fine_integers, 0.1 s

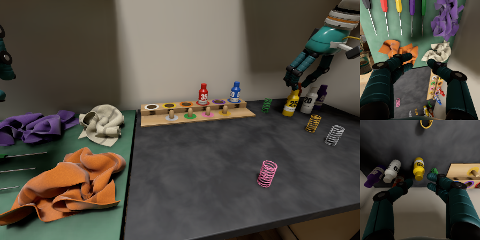R 549 -475 107, 27 0 -96, 1 100 0, 28, tips 0 -23 145, 12 22 146, -12 22 147. L 444 160 182, 34 -2 -94, 94 -6 34, 30, tips 0 24 145, 12 -24 146, -12 -23 146. Base. Head -14 29. Camera 191 -22 233, 85 -22 -48, -25 -97 0
54907,-47488,10699,120,28637,35,2821,0,-2316,14513,1151,2182,14635,-1152,2247,14661,44437,16045,18199,20942,19603,3459,2977,0,2367,14532,1152,-2350,14634,-1151,-2290,14619,0,0,0,-2479,4993

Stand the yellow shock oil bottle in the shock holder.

55029,-47703,9743,123,28629,32,2865,0,-2326,14510,1152,2193,14630,-1152,2239,14656,44464,16023,18260,20939,19602,3470,2964,0,2363,14538,1151,-2324,14631,-1151,-2278,14625,11,-16,-3,-2478,4991
